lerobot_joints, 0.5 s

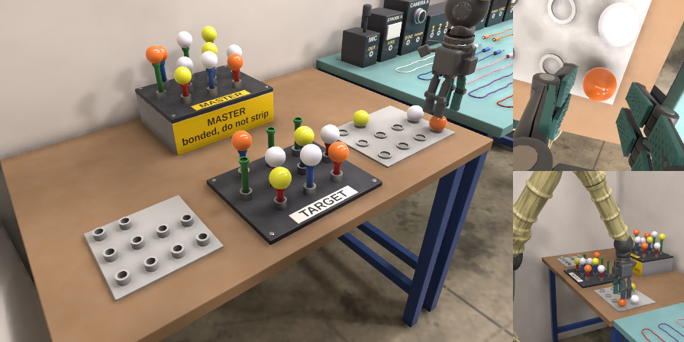R joints 168 31 -26 127 -42 -33 19, 483 -518 73, 0 0 -100, -29 -96 0, 54. Torso joints 508. Camera 257 476 514, 54 -63 -56, -78 -63 -4
{"j1.pos": 167.9, "j2.pos": 31.5, "j3.pos": -25.7, "j4.pos": 127.5, "j5.pos": -41.5, "j6.pos": -33.4, "j7.pos": 19.0, "grip.pos": 48, "t1.pos": 508.4}

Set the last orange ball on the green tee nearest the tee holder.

{"j1.pos": 163.3, "j2.pos": 32.3, "j3.pos": -25.6, "j4.pos": 127.6, "j5.pos": -43.7, "j6.pos": -28.8, "j7.pos": 20.8, "grip.pos": 48, "t1.pos": 508.5}
